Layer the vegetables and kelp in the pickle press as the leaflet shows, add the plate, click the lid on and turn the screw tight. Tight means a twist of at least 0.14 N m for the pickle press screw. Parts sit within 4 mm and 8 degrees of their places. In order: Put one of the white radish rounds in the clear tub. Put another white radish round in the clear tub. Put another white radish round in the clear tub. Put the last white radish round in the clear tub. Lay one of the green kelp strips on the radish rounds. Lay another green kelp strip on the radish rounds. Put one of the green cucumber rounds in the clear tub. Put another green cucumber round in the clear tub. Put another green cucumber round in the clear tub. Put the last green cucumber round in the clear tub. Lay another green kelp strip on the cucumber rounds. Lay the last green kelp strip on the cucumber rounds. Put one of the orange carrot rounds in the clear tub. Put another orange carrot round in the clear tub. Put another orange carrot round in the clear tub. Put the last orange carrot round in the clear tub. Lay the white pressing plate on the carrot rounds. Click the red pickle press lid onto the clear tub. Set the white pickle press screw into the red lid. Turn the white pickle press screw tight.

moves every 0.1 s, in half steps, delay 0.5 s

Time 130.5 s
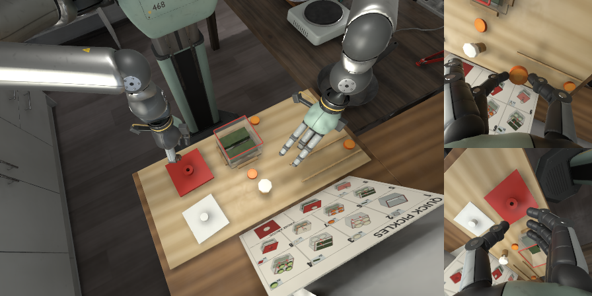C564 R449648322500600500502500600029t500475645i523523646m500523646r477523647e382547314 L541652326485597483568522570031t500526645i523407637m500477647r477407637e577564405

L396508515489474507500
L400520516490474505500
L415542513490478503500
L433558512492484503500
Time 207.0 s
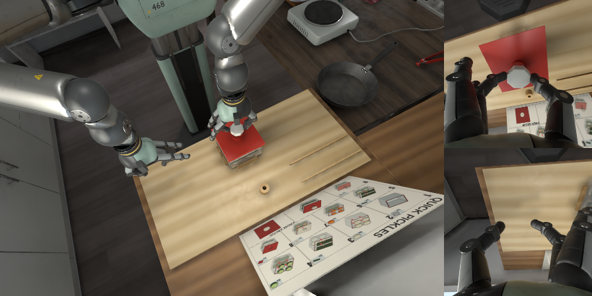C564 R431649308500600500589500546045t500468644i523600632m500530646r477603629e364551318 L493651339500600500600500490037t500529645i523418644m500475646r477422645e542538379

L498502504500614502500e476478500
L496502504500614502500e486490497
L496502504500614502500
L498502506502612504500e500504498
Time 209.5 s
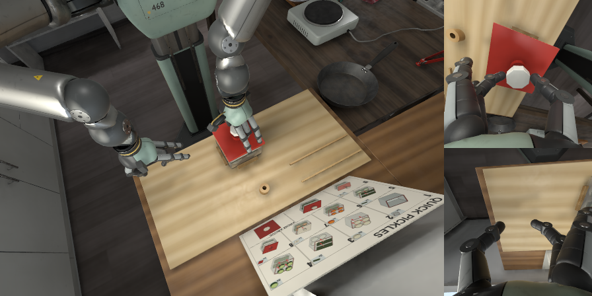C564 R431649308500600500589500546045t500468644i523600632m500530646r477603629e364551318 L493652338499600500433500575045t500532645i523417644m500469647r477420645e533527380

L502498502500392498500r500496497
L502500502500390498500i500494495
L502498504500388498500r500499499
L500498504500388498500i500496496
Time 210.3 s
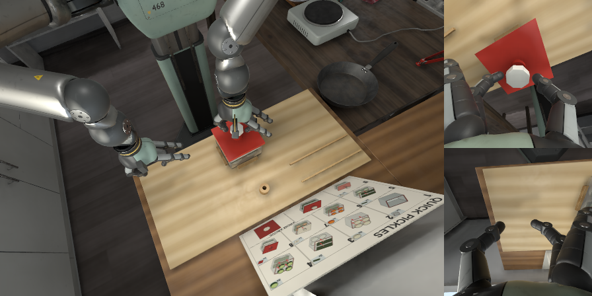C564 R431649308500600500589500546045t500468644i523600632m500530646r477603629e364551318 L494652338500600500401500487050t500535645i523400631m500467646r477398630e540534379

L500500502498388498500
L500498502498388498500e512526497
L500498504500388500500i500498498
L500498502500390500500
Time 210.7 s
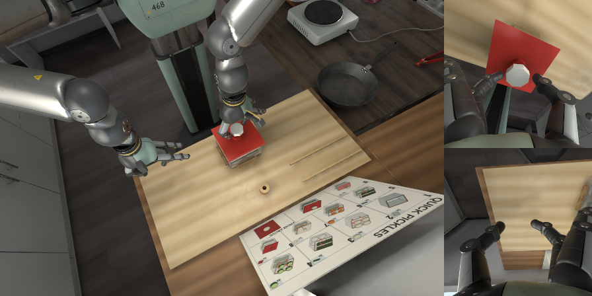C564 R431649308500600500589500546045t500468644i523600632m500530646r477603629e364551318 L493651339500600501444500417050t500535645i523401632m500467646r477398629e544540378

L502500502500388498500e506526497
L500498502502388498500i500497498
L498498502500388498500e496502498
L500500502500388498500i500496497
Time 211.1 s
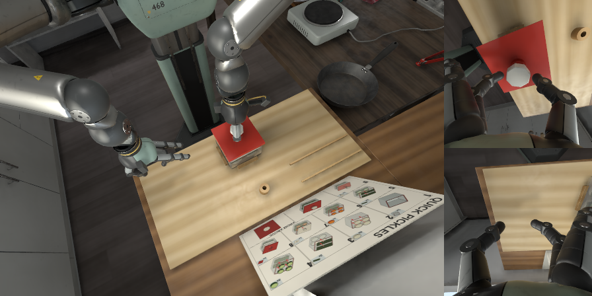C564 R431649308500600500589500546045t500468644i523600632m500530646r477603629e364551318 L493651339499600500525500403050t500535645i523402634m500467646r477397629e547546378

L500498502500390498500i500496496e494496498
L502498502500390500500e498494500
L502498502500390500500i500497497e502504500
L502500502500388500500i500498498e500502500
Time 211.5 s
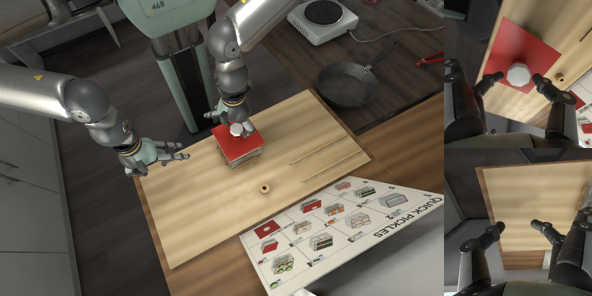C564 R431649308500600500589500546045t500468644i523600632m500530646r477603629e364551318 L493652339500600500589500455050t500535645i523402633m500467646r477397629e548550378

L502500502500388498500
L502498502500388498500e494496498
L502498502500388500500e498496500
L502496502500398500500t500498500i500495496m500502500
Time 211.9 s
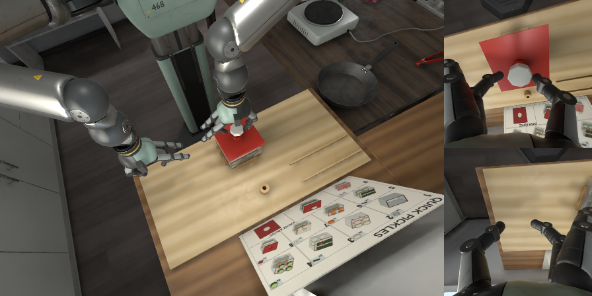C564 R430649308500600500589500546045t500468644i523600632m500530646r477603629e364551318 L493651338500600500593500537050t500535645i523401633m500467646r477397629e548550378

L502498504500436500500t500495500m500505500
L502500504500476500500
Lt500495500m500505500
Lt500501500m500505500
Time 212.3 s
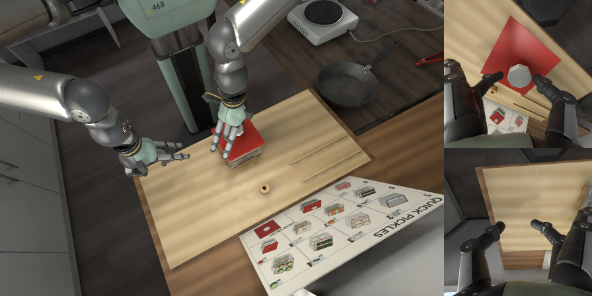C564 R431649308500600500589500546045t500468644i523600632m500530646r477603629e364551318 L493652338500600500534500594050t500535645i523402633m500467646r477397629e548549378

Lm500505500
Lt500496499i500499499m500504499
Lt500490498i500502502m500510497r500503503
Lt500485496i500505504m500517494r500506505
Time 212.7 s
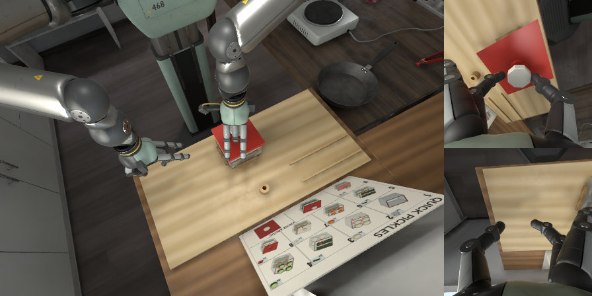C564 R431649308500600500589500546045t500468644i523600632m500530646r477603629e364551318 L493652338499600500505500600042t500532645i523399630m500472647r477397629e549551378

Li500508506r500506505
L500498502t500485496i500507506m500518494r500506505
Li500507505r500506505
Li500507504r500506505
Lt500486497i500506504r500506504
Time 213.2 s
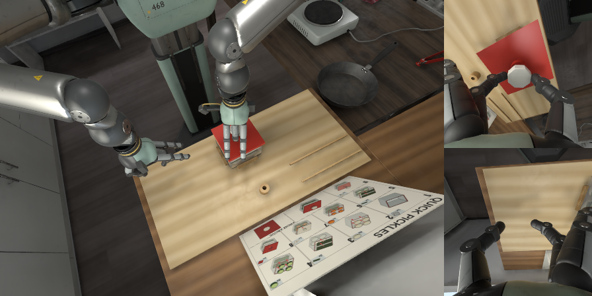C564 R431649308500600500589500546045t500468644i523600632m500530646r477603629e364551318 L493652338499600500505500600037t500531645i523401632m500475646r477400631e549551378

Li500506504r500504503
L500498502500508500500i500507504r500503502
L500498502500548500500i500504502r500503502
L498498504500590502500r500501501e488476499
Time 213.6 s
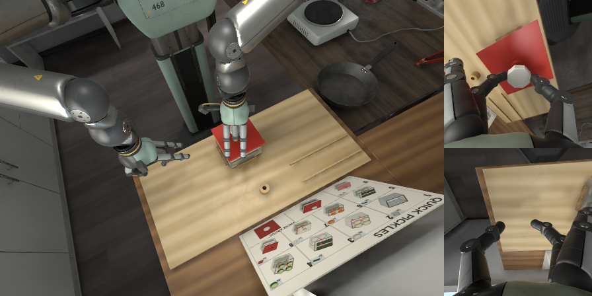C564 R431649308500600500589500546045t500468644i523600632m500530646r477603629e364551318 L493652338500600500505500600037t500530644i523410639m500475646r477407637e549551378

L498500504498608502500i500502501r500501501
L498500504498612502500
L500500504500612502500i500503501r500500499e484474499
L500500504500612502500
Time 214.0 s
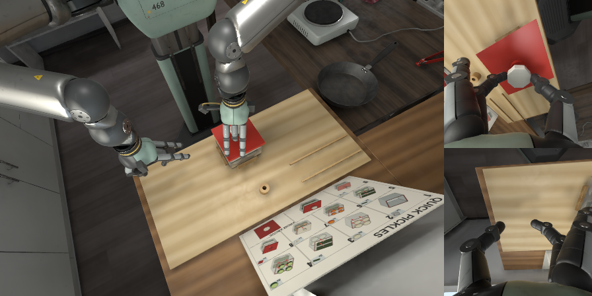C564 R431649308500600500589500546045t500468644i523600632m500530646r477603629e364551318 L493652338500600500521500598037t500530645i523417643m500475646r477411640e549551378

L498500504500614502500r500500499
L498500504500612502500i500502501r500505503e482474500
L500500504500612502500r500507504
L498500504498612502500
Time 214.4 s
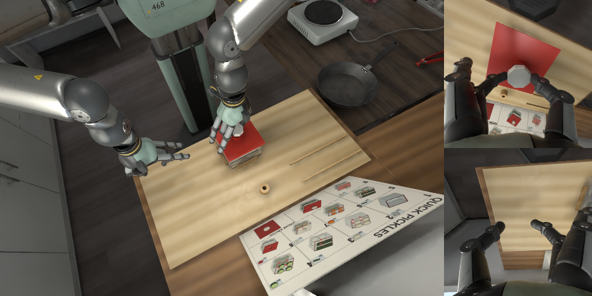C564 R431649308500600500589500546045t500468644i523600632m500530646r477603629e364551318 L493652339500600500586500551037t500530645i523419644m500475646r477413641e546545378

L498500502500612504500e480474500
L498500504500612504500r500503501
L498502504500612502500
L498502504500612502500e474476500
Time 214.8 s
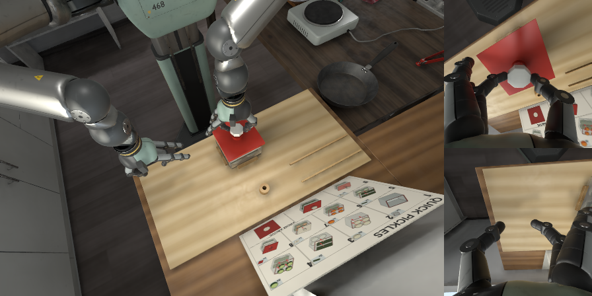C564 R431649308500600500589500546045t500468644i523600632m500530646r477603629e364551318 L493652339500600500595500469037t500530645i523421645m500475646r477416642e542539378

L498502504500612502500r500502501
L498502504500612502500e488492499
L498500504502614504500e496500498
L498502504502612502500e502508496
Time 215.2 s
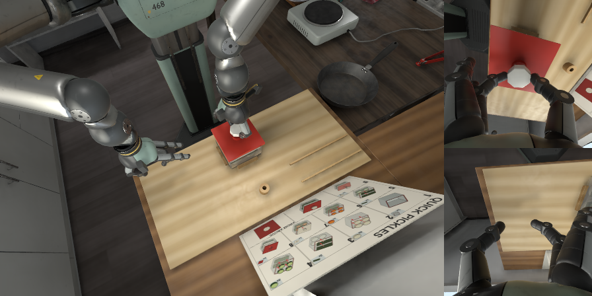C564 R431649308500600500589500546045t500468644i523600632m500530646r477603629e364551318 L494652339500600500540500408037t500530645i523422645m500475646r477421644e538533379

L498502504500614502500e502510496
L498500504500612502500e500506498
L498500504500612502500e498502498
L498502504500612502500e496502496
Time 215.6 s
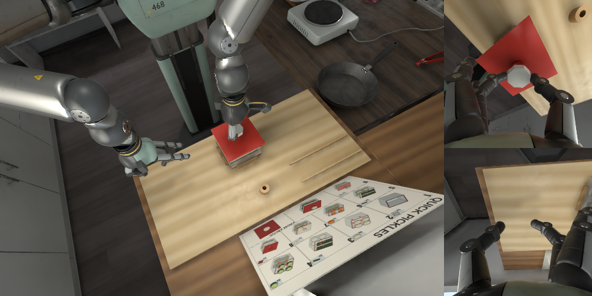C564 R431649308500600500589500546045t500468644i523600632m500530646r477603629e364551318 L494652339500600500458500409037t500529645i523422645m500475646r477422645e535529379

L498502504500612502500e502508496
L498500504500612502500
L498502504500612502500
L498502504500606502500t500492498m500515496
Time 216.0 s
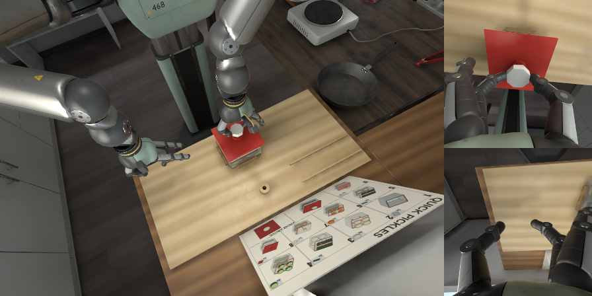C564 R431649308500600500589500546045t500468644i523600632m500530646r477603629e364551318 L494652338500600500404500471037t500528645i523422645m500474646r477423645e535529379

L500500504500564502500t500497499m500505499
L500500504500524500500t500501500m500499500
hold
Lt500501500
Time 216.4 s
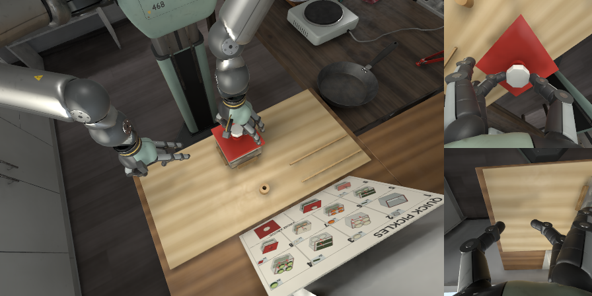C564 R431649308500600500589500546045t500468644i523600632m500530646r477603629e364551318 L494653338500600500415500553037t500528645i523422645m500473646r477423645e533528379

Lt500501500m500499500
Lt500503500m500498500
Lt500505500m500496500
Lt500504500
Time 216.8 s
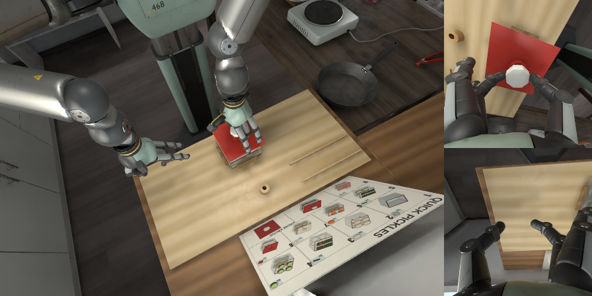C564 R431649308500600500589500546045t500468644i523600632m500530646r477603629e364551318 L493653338500600500435500576040t500529645i523422645m500471646r477423645e530526379

Li500493496m500498500r500493496
L502500502500492500500i500486492r500486492
L502498502500456500500t500501500i500483490r500484490
L502498504500418500500i500487491r500487492
L502498504500400500500i500489492r500490493
L502498504500396498500i500492493r500493495
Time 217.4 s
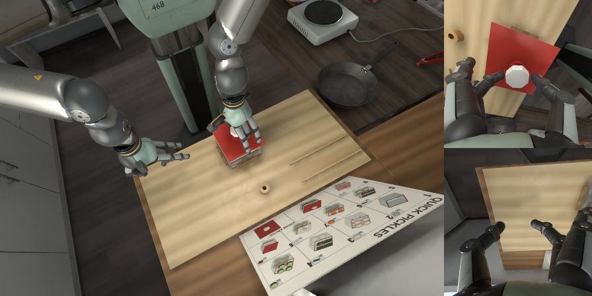C564 R431649308500600500589500546045t500468644i523600632m500530646r477603629e364551318 L493653338500600500434500575047t500533645i523422645m500468646r477423645e531526379

L500498504500396498500i500494496r500494495
L500498502500396498500i500496497r500495496
L500498502500398498500r500496497
L500498504500398498500
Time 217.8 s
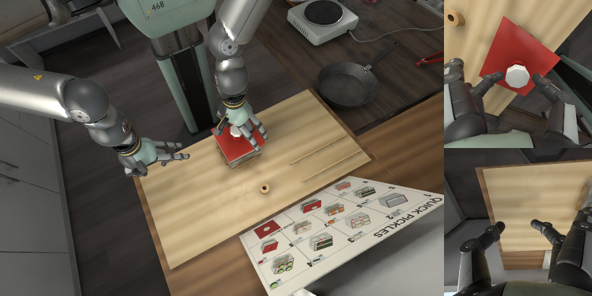C564 R431649308500600500589500546045t500468644i523600632m500530646r477603629e364551318 L493653339499600500409499542048t500534645i523406635m500468646r477406636e535530379

L500500504500396500500
L502498504500396500500e516524499
L502498504500398498500
L500498504500398498500
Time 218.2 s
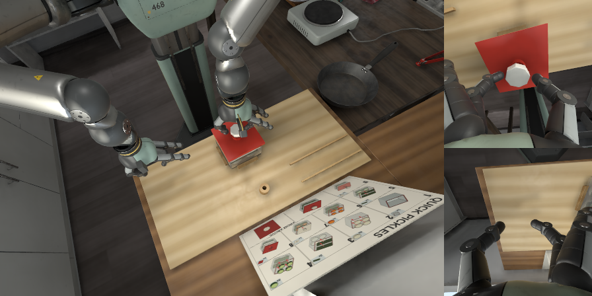C564 R431649308500600500589500546045t500468644i523600632m500530646r477603629e364551318 L493653339500600500406500465048t500534645i523397629m500468646r477399630e541536378

L498500502500396498500
L500500502500396498500
L500498502500398498500e510520499
L500498502500396500500
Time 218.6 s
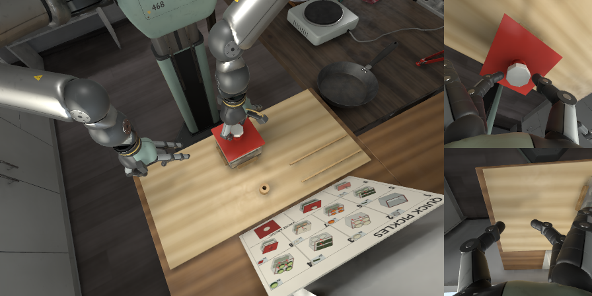C564 R431649308500600500589500546045t500468644i523600632m500530646r477603629e364551318 L493653339499600500458500409048t500534645i523397629m500468646r477397629e545542378

L500498502500396500500
L502498502500396498500
L500498502502396498500e498500498
L500500502500404500500t500499500m500501500e492494497
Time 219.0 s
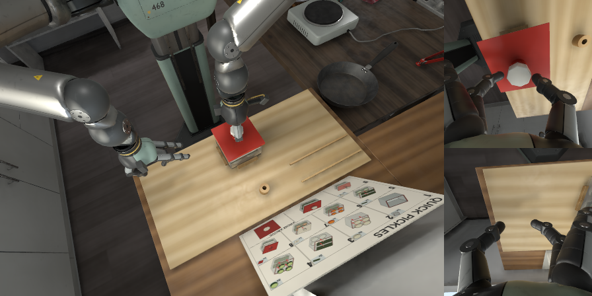C564 R431649308500600500589500546045t500468644i523600632m500530646r477603629e364551318 L493653339500600500534500406048t500534645i523397629m500468646r477397629e547547378

L500498502500440500500t500496500m500505500
L500498504500478500500
Lt500501500m500505500
Lt500501500m500505500
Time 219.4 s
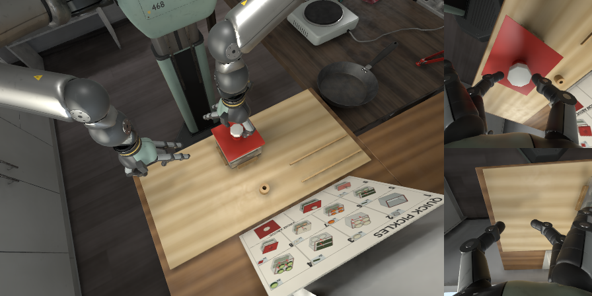C564 R431649308500600500589500546045t500468644i523600632m500530646r477603629e364551318 L493653339500600500591500458048t500534645i523397629m500468646r477397629e549551378

Lm500505500
Lt500496500i500501501m500504499r500501501
Lt500491498i500503503m500510497r500505504
Lt500486497i500507506m500516494r500506505
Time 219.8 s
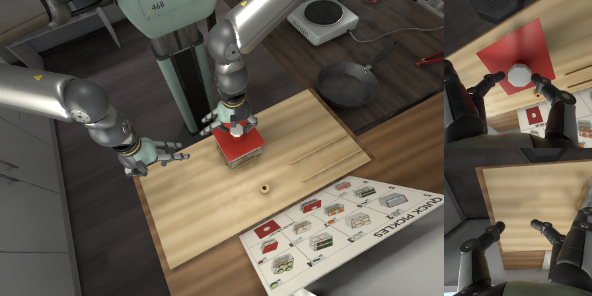C564 R431649308500600500589500546045t500468644i523600632m500530646r477603629e364551318 L493653339500600500600500494043t500532645i523397629m500471646r477397629e549551378

Lt500486497i500507506m500516495r500506505
Lt500486497i500507506m500517495r500506505
Lt500486497i500507505r500506505
Li500506504r500507505
Li500505503m500518494r500507504
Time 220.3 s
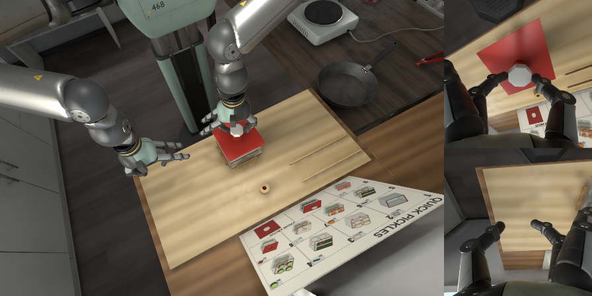C564 R431649308500600500589500546045t500468644i523600632m500530646r477603629e364551318 L493653339500600500600500494038t500532645i523399630m500476646r477400631e548551378

Li500506503r500504503
L502500504500508500500t500485497i500506504m500519494r500505503
L503500506500544500500t500484496i500507504m500520493r500505503
L503500508500582500500i500506503m500521493r500502501
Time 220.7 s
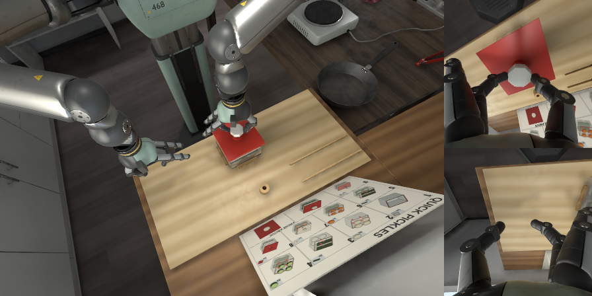C564 R431649308500600500589500546045t500468644i523600632m500530646r477603629e364551318 L493653339500600500600500494037t500531645i523408638m500476646r477406637e548551378

L503500508500598502500i500502501r500502501e492476501
L503500506500604502500i500502501r500502501e488472501
L503500506500604502500
L503500506500602502500
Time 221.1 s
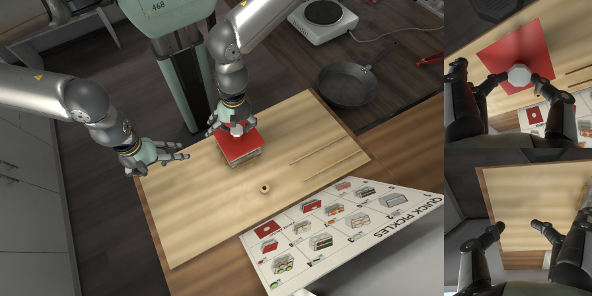C564 R431649308500600500589500546045t500468644i523600632m500530646r477603629e364551318 L493653339499600500599501487037t500531645i523414642m500476646r477413641e548550378

L504502504498602502500e486476501
L504502504498604502500i500501500r500502501
L504500504500604500500
L504502504500600500500
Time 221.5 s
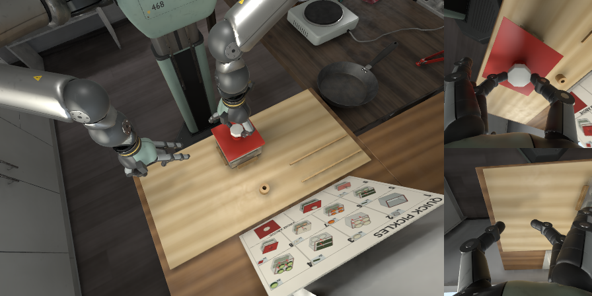C564 R430649308500600500589500546045t500468644i523600632m500530646r477603629e364551318 L493653339499600500564501423037t500530645i523419644m500476646r477416643e546545378

L502502504500578502500i500502501
L502500504500554502500e488486499
L502500504500544500500
L502502504500542500500
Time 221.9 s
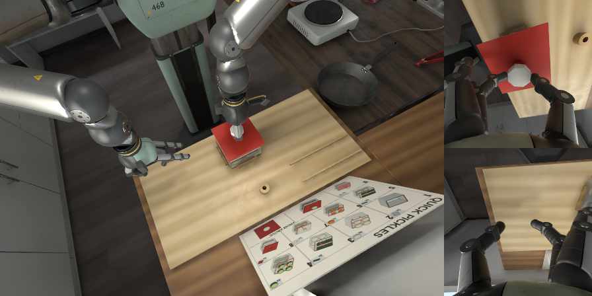C564 R431649308500600500589500546045t500468644i523600632m500530646r477603629e364551318 L494653339499600500492500400037t500530645i523420645m500476646r477418644e543539378

L502502504500540500500
L502500504500540502500
L502500504500540502500
L500502504500540500500
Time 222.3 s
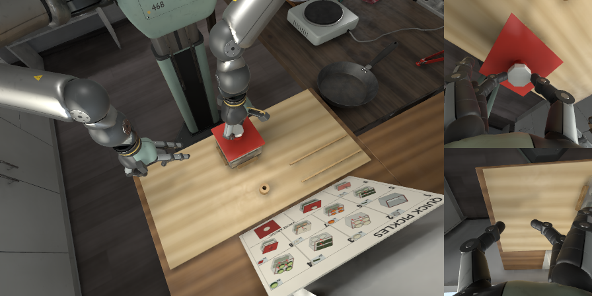C564 R431649308500600500589500546045t500468644i523600632m500530646r477603629e364551318 L494653339499600500442500419037t500530645i523422645m500476646r477418644e541536378

L500502504500542500500
L500500504500542502500
L500502504500540502500
L500502504500540502500e486490499
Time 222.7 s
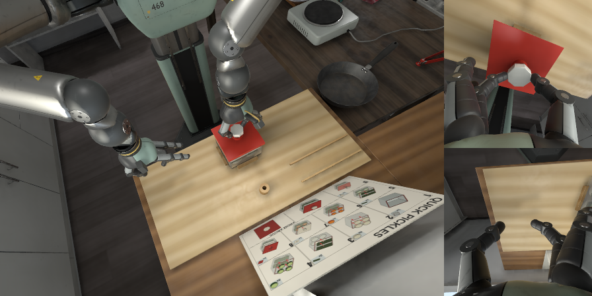C564 R430649308500600500589500546045t500468644i523600632m500530646r477603629e364551318 L494653339499600500420500440037t500530645i523422645m500476646r477418644e539534379

L500502504500542502500
L500502504498542500500
L500500504500540500500e504510496
L500500504500540502500
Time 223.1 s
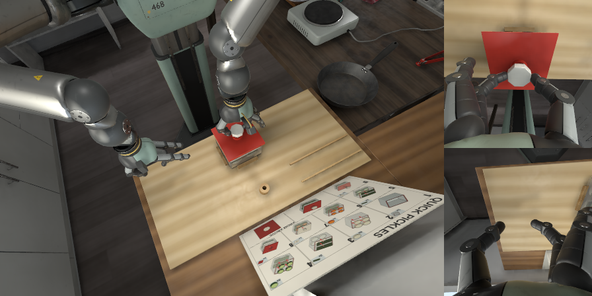C564 R431649308500600500589500546045t500468644i523600632m500530646r477603629e364551318 L494653339500600500405500468037t500530645i523422645m500476646r477418644e537532379

L500502502500530502500
L500502502500520502500
L500498502500500500500
hold
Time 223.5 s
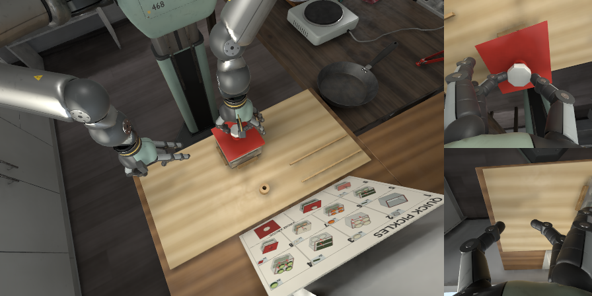C564 R430649308500600500589500546045t500468644i523600632m500530646r477603629e364551318 L494653339500600500400500499036t500530645i523422645m500476646r477418644e536530379

hold
hold
hold
Lt500487497m500519494r500501500
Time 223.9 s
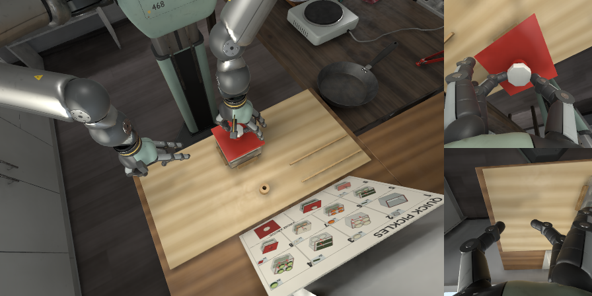C564 R431649308500600500589500546045t500468644i523600632m500530646r477603629e364551318 L494653339500600500401500517036t500530645i523422645m500476646r477418644e536530379

Lt500494499m500509498
Lt500501500m500500501r500499500
Lm500499500r500499500
Lt500501500
Lt500501500m500500499
Lt500502500m500499500
Lt500505500m500496500
Lm500496500
Lt500502500i500498499r500499499
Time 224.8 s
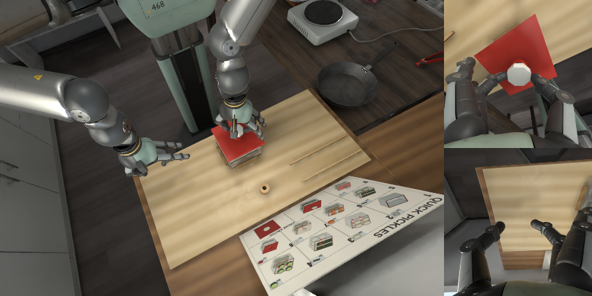C564 R431649308500600500589500546045t500468644i523600632m500530646r477603629e364551318 L494653339500600500401500514041t500532645i523422645m500473646r477418644e536531379

L502498504i500487493m500497500r500490494
L503488506t500499500i500486492r500488492
L507472507i500486492r500487492
L521450514i500487491m500499500r500489492
L538430523i500489492r500490492
L560428531
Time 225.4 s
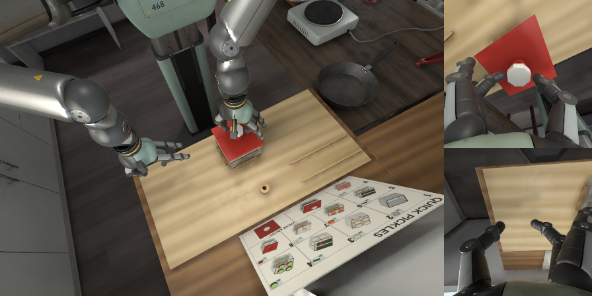C564 R431649308500600500589500546045t500468644i523600632m500530646r477603629e364551318 L494653339500600500401500514048t500535645i523421645m500469646r477418644e536531379

L575442540i500496496
L575464540i500497497r500498498e565490560
L563484533i500497497e563514543
L544498522i500497498e546520526
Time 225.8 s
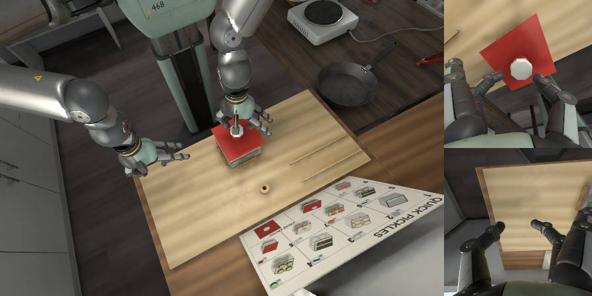C564 R430649308500600500589500546045t500468644i523600632m500530646r477603629e364551318 L497645341500600500401500514049t500535645i523403634m500468646r477403634e540524385

L521506512e526522506
L505506506i500497497e512516497
hold
hold
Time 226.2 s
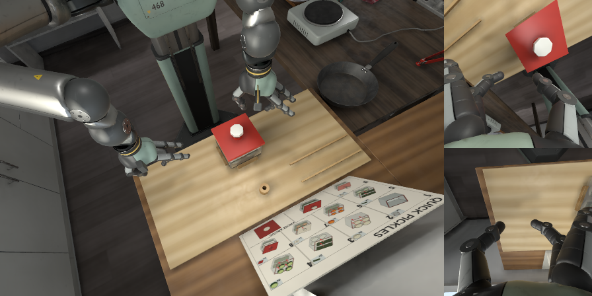C564 R431649308500600500589500546045t500468644i523600632m500530646r477603629e364551318 L512635348499600500401499514049t500535645i523401632m500468646r477398630e554520399

L500500502
hold
hold
hold
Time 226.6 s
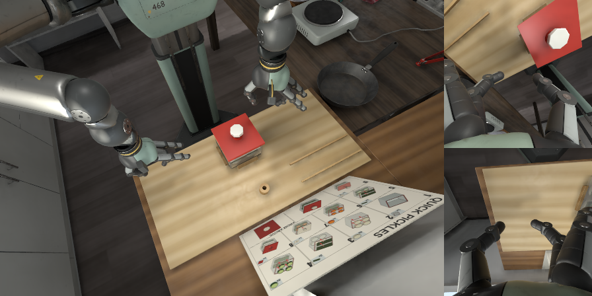C564 R431649308500600500589500546045t500468644i523600632m500530646r477603629e364551318 L517636351500600501401500514049t500535645i523398630m500468646r477398629e558523400

hold
hold
hold
hold
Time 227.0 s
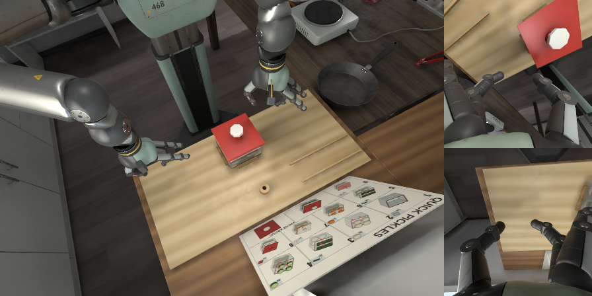C564 R431649308500600500589500546045t500468644i523600632m500530646r477603629e364551318 L517636350500600501401500514049t500535645i523397629m500468646r477398629e557523400

hold
hold
hold
hold
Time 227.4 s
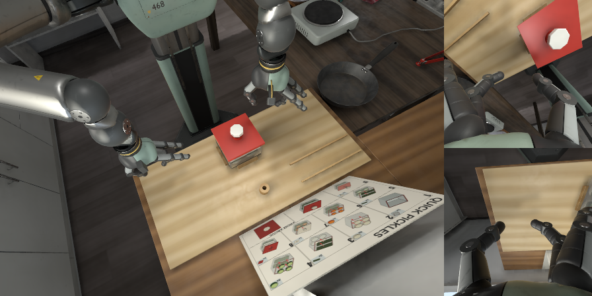C564 R431649308500600500589500546045t500468644i523600632m500530646r477603629e364551318 L517636350500600501401500514049t500535645i523397629m500468646r477398629e557523400

hold
hold
hold
hold
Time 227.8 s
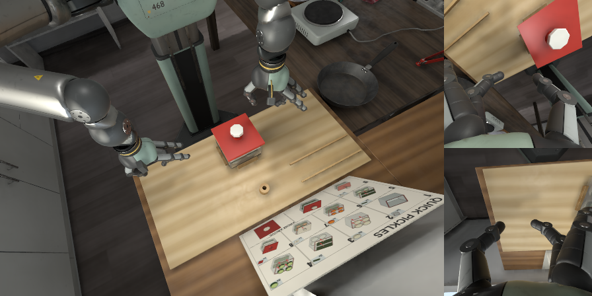C564 R431649308500600500589500546045t500468644i523600632m500530646r477603629e364551318 L517636350500600501401500514049t500535645i523397629m500468646r477398629e557523400

done
